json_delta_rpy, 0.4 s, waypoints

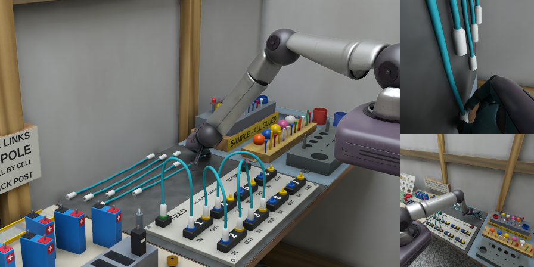R 707 -214 13, -1 -76 -65, 100 -3 2, 3, tips 15 33 124, 16 59 126, 7 44 70, -10 40 62, -21 40 56. Base. Camera -197 1218 714, 51 -79 -35, -83 -55 3

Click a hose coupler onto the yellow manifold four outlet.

{"arm": {"position": {"x": -0.6, "y": -10.6, "z": 76.9}, "rotation": {"roll": 6.4, "pitch": -11.0, "yaw": -0.1}, "grip": 0.00, "thumb": {"thumb_x": 0.0, "thumb_y": 6.7, "thumb_z": -1.0}, "index": {"index_x": 1.0, "index_y": -8.2, "index_z": -1.9}, "middle": {"middle_x": 0.0, "middle_y": 0.0, "middle_z": -4.1}, "ring": {"ring_x": 0.1, "ring_y": 0.8, "ring_z": -3.8}, "little": {"little_x": -0.3, "little_y": 0.8, "little_z": -3.2}}, "base": {"forward": 0.1, "left": 0.1, "turn_left": 0.0}}
